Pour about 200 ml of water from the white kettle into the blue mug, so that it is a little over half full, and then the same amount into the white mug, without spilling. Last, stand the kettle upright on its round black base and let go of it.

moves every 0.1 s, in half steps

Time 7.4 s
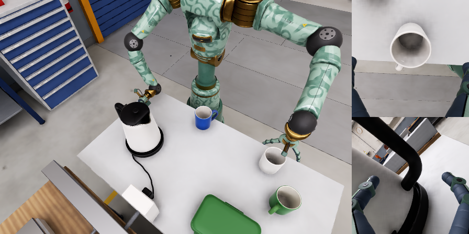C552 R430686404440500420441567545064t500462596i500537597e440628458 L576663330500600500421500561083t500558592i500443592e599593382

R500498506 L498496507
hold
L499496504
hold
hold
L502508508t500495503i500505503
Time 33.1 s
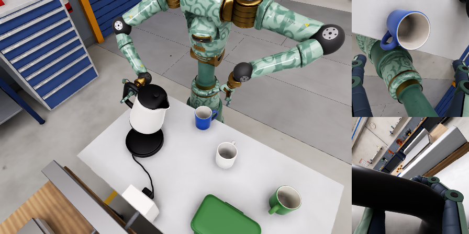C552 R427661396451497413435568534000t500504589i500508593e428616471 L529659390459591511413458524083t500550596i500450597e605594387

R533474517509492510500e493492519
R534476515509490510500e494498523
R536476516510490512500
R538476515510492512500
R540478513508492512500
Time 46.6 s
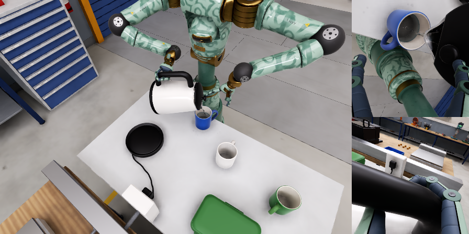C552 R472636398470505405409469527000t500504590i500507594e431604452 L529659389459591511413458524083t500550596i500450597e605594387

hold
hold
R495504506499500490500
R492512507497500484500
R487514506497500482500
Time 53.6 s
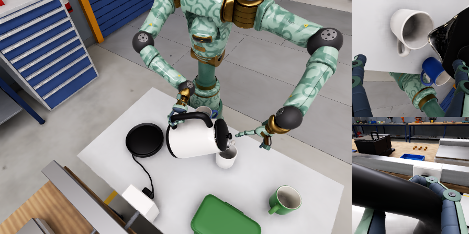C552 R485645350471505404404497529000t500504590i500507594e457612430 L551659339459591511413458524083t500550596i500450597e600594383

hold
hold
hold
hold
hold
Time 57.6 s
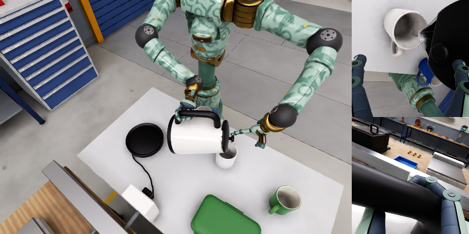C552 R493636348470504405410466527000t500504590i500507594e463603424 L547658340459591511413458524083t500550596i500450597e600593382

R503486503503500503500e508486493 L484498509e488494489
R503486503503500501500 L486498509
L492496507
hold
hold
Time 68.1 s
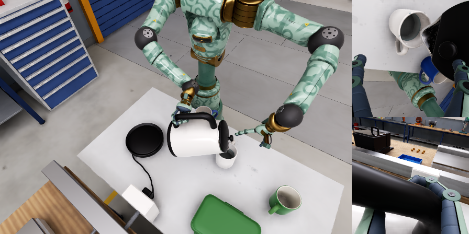C552 R489642349471505404406481527000t500504590i500507594e461606425 L550657339459591511413458524083t500550596i500450597e601593383

hold
hold
hold
hold
hold
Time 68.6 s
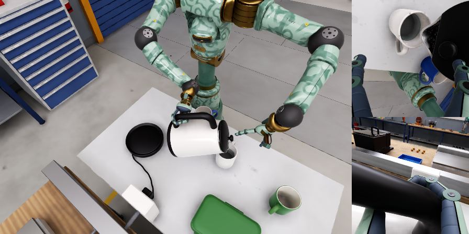C552 R489642349471505404406481527000t500504590i500507594e461606425 L550657339459591511413458524083t500550596i500450597e601593383

hold
hold
hold
hold
hold
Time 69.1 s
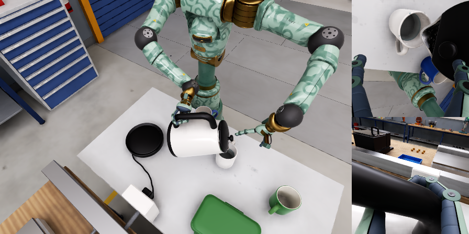C552 R489642349471505404406481527000t500504590i500507594e461606425 L550657339459591511413458524083t500550596i500450597e601593383

hold
hold
R494496508500502494500 Lt500505497i500496497
R487498512499502490500 Lt500507496i500493496
R480500517496502487500
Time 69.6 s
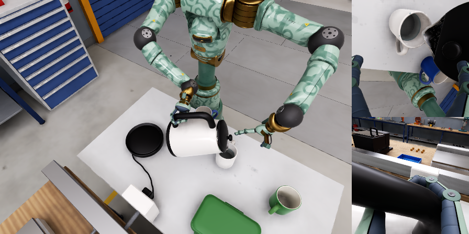C552 R487643350470505405405485529000t500504590i500507594e460606426 L550657339459591511413458524083t500555593i500446594e601593383

R472500519495504485500 Li500496498
R465502523492504481500
R460506527491506478500
R453510531490508474500
R450512534489508470500
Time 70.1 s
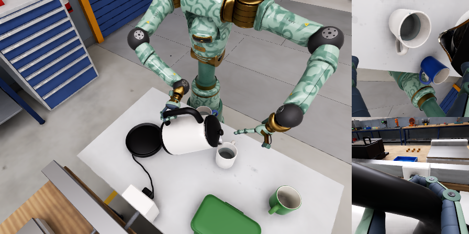C552 R476646356466502406406504534000t500504590i500507594e452610431 L550657339459591511413458524083t500557592i500444593e601593383

R446514536488506468500
R446516536486506469500
R444518536487508471500
R442518535486508469500
R438520536486508469500e475512533
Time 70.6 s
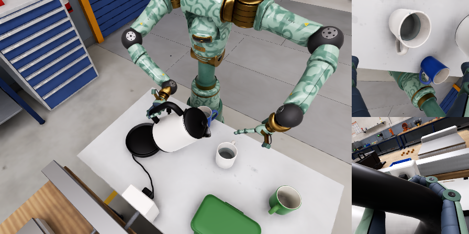C552 R461652365460500408413532538000t500504590i500507594e443615442 L550657339459591511413458524083t500557592i500444593e601593383

R436520537486508469500
R435522535487508466500
R435520535485508465500 L499498504
R434520535485508467500 L494502506495502497500
R435522533485508467500 L488506508492504494500
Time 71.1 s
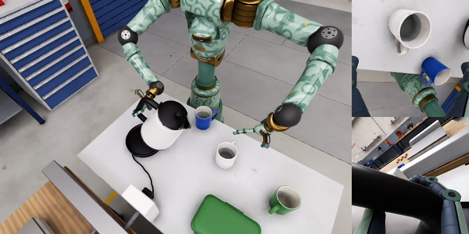C552 R442659374453500412427557539000t500504590i500507594e437618452 L549658340461591510412460526083t500557592i500444593e601593383

R439522532485508465500 L480512508487508492500
R442520529485508465500 L474516510484510488500
R444520528485508467500e493508517 L468518512481510487500
R448520527485508467500 L466522513481510485500
R451518526485508467500 L468524512479510486500
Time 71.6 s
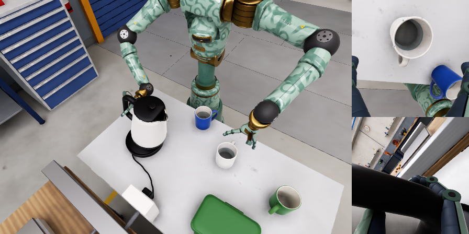C552 R427667381447502415447577535000t500504590i500507594e434621460 L542664341472596498411476539083t500557592i500444593e597593380

R455518524485508467500 L471526513479512486500
R462516520486508469500 L477532513479512486500
R471518515487506473500 L480536510479512486500
R478522511489504478500 L484532509481510487500
R488528508493504483500 L488526508486508490500
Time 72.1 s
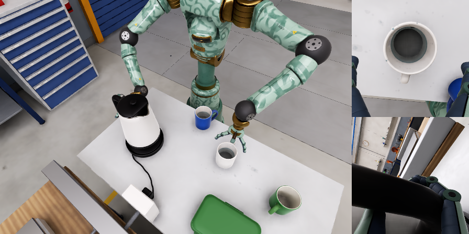C552 R418674385443504418463588530000t500504590i500507594e435625463 L536673343484597482414495551083t500557592i500444593e590595376

R495522506 L494520506489506493500
R499514504495500491500 L497514505492504496500
R501504504 L499504504
hold
R501494502
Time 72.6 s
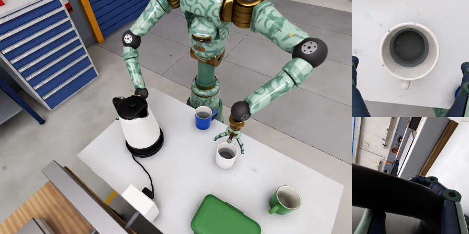C552 R418678386442504418465589530000t500504590i500507594e437628462 L535675343486597478416500554083t500557592i500444593e588596375

hold
hold
hold
R503494501
hold
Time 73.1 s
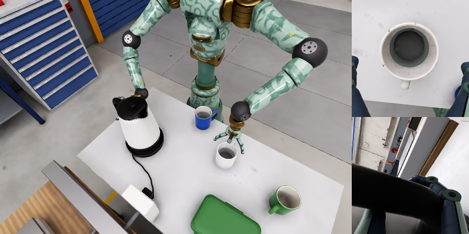C552 R418678385442504418465589530000t500504590i500507594e437628462 L535675343486597478416500554083t500557592i500444593e588596375

hold
R501494502
hold
hold
R501498504498502494500 L499502504t500495503i500506503
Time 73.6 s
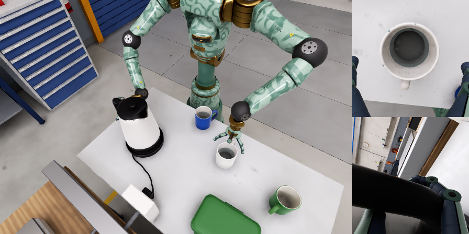C552 R418678385442504419465589530000t500504590i500507594e437628462 L535675343486597478416500554083t500557592i500444593e588596375

R499502504500502494500 L501508504499500498500t500488505i500515506
R499506504500502494500 L501512502t500494503i500507503
R499508504502502493500 L501514502t500501499i500498499
R499510504502502493500 L501516502t500505498
R501512504500500494500 L501518504i500495498
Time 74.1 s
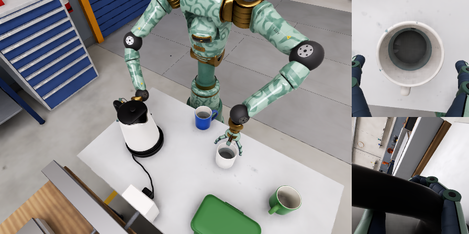C552 R417681386441507420465587534000t500504590i500507594e439629461 L535680343486597478416500554083t500553595i500449595e586598374

R501512504498500494500 L501520504
R501512504 L499518504
R501510502 L501516502
R501508502495500491500 L501514502
R501504504 L501512504
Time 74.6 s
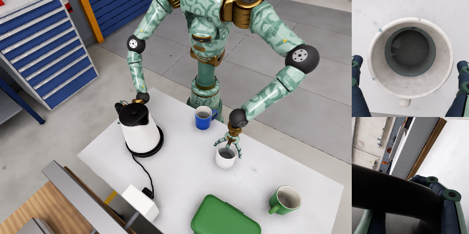C552 R417685386441507420465587534000t500504590i500507594e442632459 L535685343486597478416500554083t500554594i500448595e584600373

R501500504 L501508502
R501500502 L499502503
hold
hold
hold
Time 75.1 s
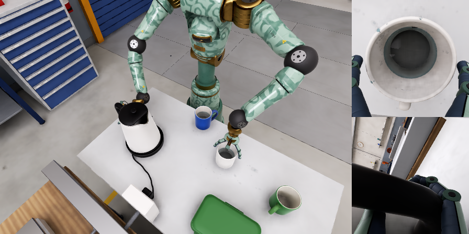C552 R417686385441508420466588534000t500504590i500507594e443632459 L535686343486597478416500554083t500554594i500448595e583601373

R499494504498500492500
hold
R499494503
R501496502497500497500
R501494504498500492500 L501498504
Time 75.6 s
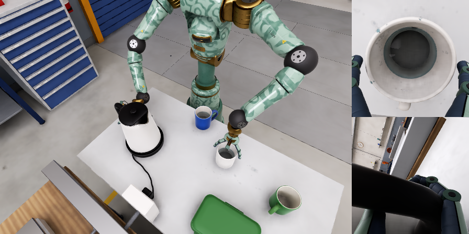C552 R418686386441508420466588533000t500504590i500507594e442632459 L535686343486597478416500554083t500554594i500448595e583601373

hold
Ri500463455
Rt500519479i500464456
Rt500518479i500464455
R501494504t500518478i500465455
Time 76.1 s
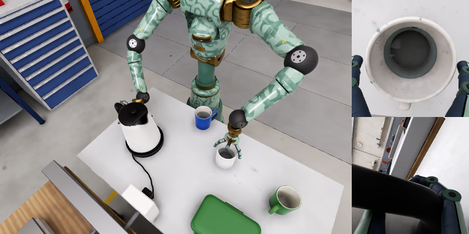C552 R418685386441509420467588534000t500504590i500507594e442632460 L535686343486597478416500554083t500554594i500448595e583601373

Rt500517479
R499494503498500492500t500517479i500466457
Rt500516479
R501498504500500500500t500514481i500468462 Lt500491502i500509502
Rt500499497i500480486 L499498503t500485502i500512502
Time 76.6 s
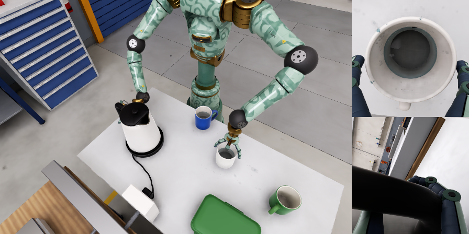C552 R417686386441508420465587535000t500502588i500505592e442632460 L535686343486597478416500554083t500549595i500451596e583601373

Rt500473506i500506504 Lt500489502i500510502
Rt500459505i500538507 Lt500496500i500506500
R501498502t500454504i500544506 L501498502t500500501i500505501
Rt500467499i500541499 Lt500489503i500520502
R501500502501500502500t500490500i500516496 Lt500478502i500533499
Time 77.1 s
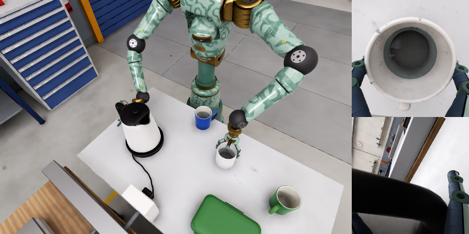C552 R417685386441509420467588534083t500452594i500547599e442632460 L535686343486597478416500554074t500543597i500458597e583601373

R499502503504500511500t500504501i500498498 Lt500473500i500539496
R499502503507502517500t500508502i500492500 L499498503
R501500502509502516500t500506501i500493499 Lt500474499i500540495
R501500502510500513500
R501500502510500513500t500502500i500498499
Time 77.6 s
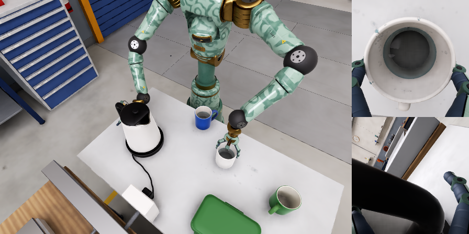C552 R417686385440507421456580541068t500460595i500539598e443633459 L535686343486597478416500554072t500541597i500458597e583601373

R501498504510500513500
R501498504510500512500i500499500
R499496503510500512500t500501501
R501496502510500513500
R501498502508500512500
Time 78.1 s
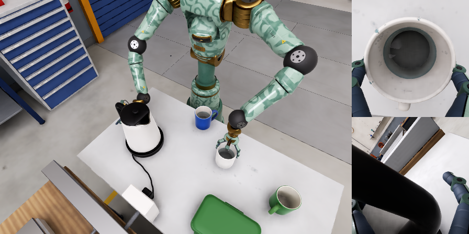C552 R417686386439507421446569548065t500462596i500538597e443632458 L535686343486597478416500554072t500541597i500458597e583601373

Rt500501500i500499499
R504498507
R512496517
R517496528
R524494537
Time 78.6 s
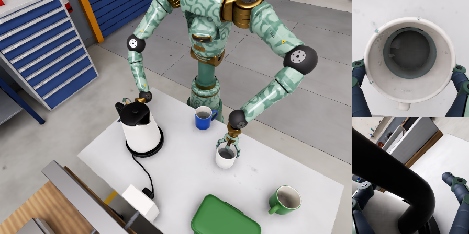C552 R420686389439507421445568549063t500463596i500537596e442632460 L535686343486597478416500554072t500541597i500458597e583601373

R533494544
R537494551
R534490554e482490529
R526480557
R513470557
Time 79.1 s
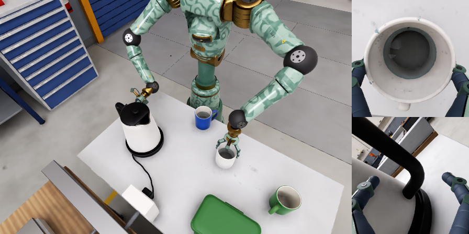C552 R428682403439507421445568549064t500463596i500537596e436630469 L535686343486597478416500554072t500541597i500458597e583601373

R497460551
R486456544
R487462538
R488470529
R492476521
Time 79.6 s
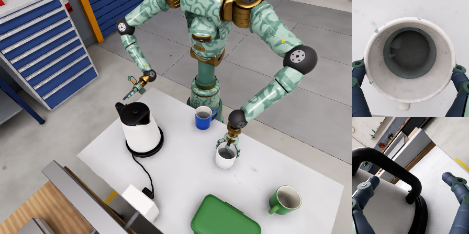C552 R425673413439507421446568549064t500463596i500537596e429622480 L535686343486597478416500554072t500541597i500458597e582601373

R496484514
hold
hold
R501498502
hold
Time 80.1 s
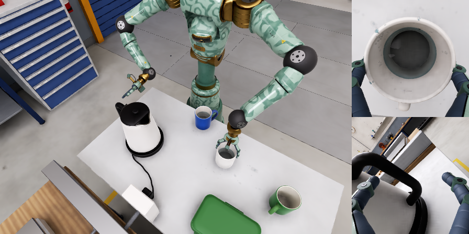C552 R425672415439507421445568549064t500463596i500537596e428620482 L535686343486597478416500554072t500541597i500458597e582601373

L503496501
L503490501
L503482501
L503474503
L509472501
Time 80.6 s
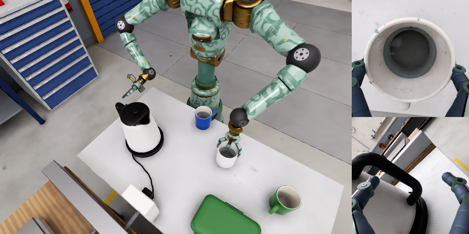C552 R425671414439507421445568549064t500463596i500537596e428620482 L536683343486597478416500554072t500541597i500458597e584600373

L520470496
L533474492
L545484490
L553492488
L556496485
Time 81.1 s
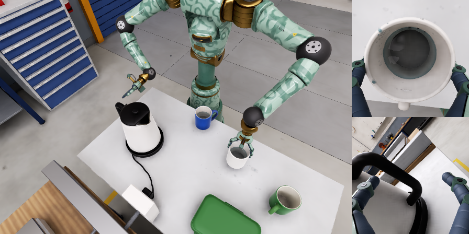C552 R425671414439507421445568549064t500463596i500537596e428620483 L547679339486597478416500554072t500541597i500458597e592597377

L558496484
L560496483
L560496483
L560496483
L560494483
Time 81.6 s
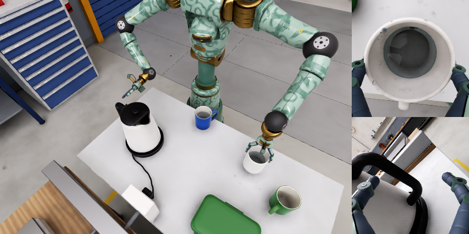C552 R425671414439507421445568549064t500463596i500537596e428620482 L564679334486597478416500554072t500541597i500458597e598596382

L560494483t500476499i500541494
L558496486
L558496486
L556496485
L552498486
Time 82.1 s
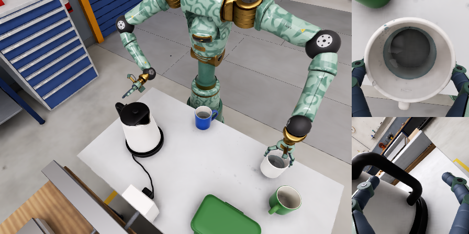C552 R425671414439507421445568549064t500463596i500537596e428620482 L580679329486597478416500554072t500541596i500458597e601597384

L545502488
L531512492
L520518496
L511520501
L505516503
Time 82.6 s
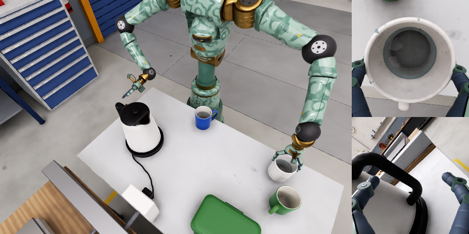C552 R425672414439507421445568549064t500463596i500537596e428620482 L586685327486597478416500554072t500541596i500458597e599599383

L501510504
L499504503
L499498503
hold
hold
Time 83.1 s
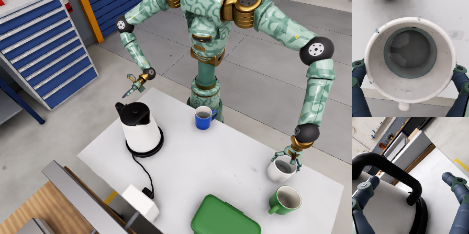C552 R425672415439507421445568549064t500463596i500537596e428620482 L586686327486597478416500554072t500542596i500459597e598600382

L501500504t500479501i500535497
Lt500491501i500515501
Lt500501500i500499500
Lt500502500i500497500
Lt500504500i500495500
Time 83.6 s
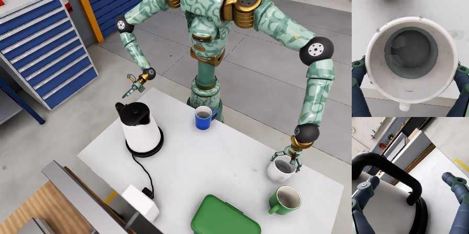C552 R425672414439507421445568549064t500463596i500537596e428620482 L586686327486597478416500554078t500546595i500457597e598600382

Lt500508499i500490498
Lt500508499i500493499
L499498503t500506499
Lt500501500
Lt500498501
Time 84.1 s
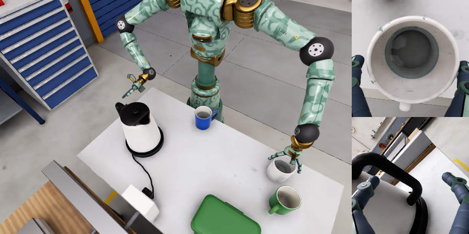C552 R425672414439507421445568549064t500463596i500537596e428620482 L586686327486597478416500554083t500554595i500449596e598601382

hold
hold
Lt500499500
hold
hold
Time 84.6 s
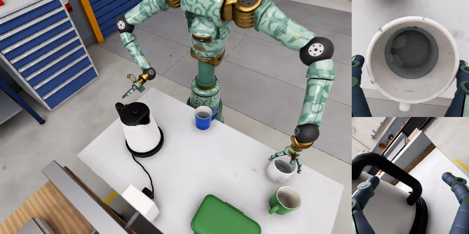C552 R425672414439507421445568549064t500463596i500537596e428620482 L586686327486597478416500554083t500551595i500449596e598601382

hold
L501496502
L501486502
L499474503
L499460504
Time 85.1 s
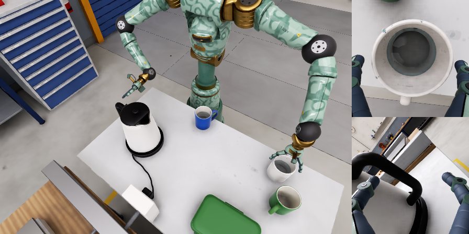C552 R425672414439507421445568549064t500463596i500537596e428620482 L586683327486597478416500554083t500551595i500449596e599599383

L499448504
L497440509
L495436516
L491436524
L487440531
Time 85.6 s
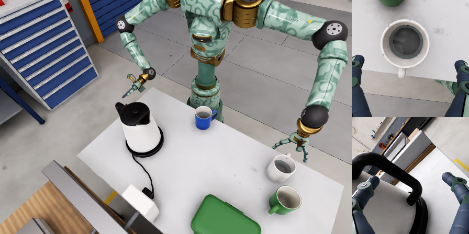C552 R425671414439507421445568549064t500463596i500537596e428620482 L585667330486597478416500554083t500551595i500449596e608594391

L487448533
L490456528
L492466521
L495478516
L497488509
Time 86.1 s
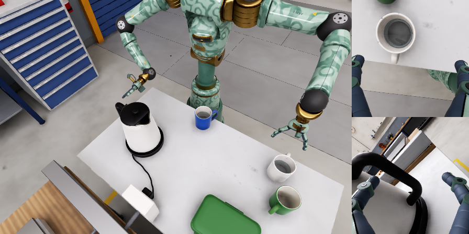C552 R425672414439507421445568549064t500463596i500537596e428620482 L583658336487597478416500554083t500551595i500449596e613591398

L497494505
hold
hold
hold
hold
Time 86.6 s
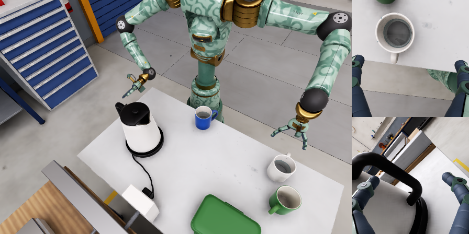C552 R425671414439507421445568549064t500463596i500537596e428620482 L582657336486597478416500554083t500551595i500449596e613591398

hold
hold
hold
hold
hold
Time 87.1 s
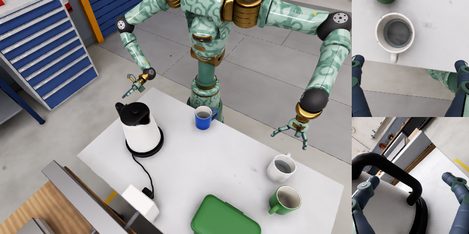C552 R425671414439507421445568549064t500463596i500537596e428620482 L582657336486597478416500554083t500551595i500449596e613591398

hold
hold
hold
hold
hold
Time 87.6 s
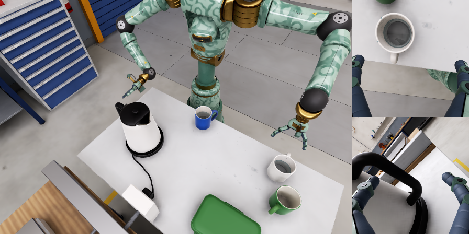C552 R425671414439507421445568549064t500463596i500537596e428620482 L582657336486597478416500554083t500551595i500449596e613591398

done
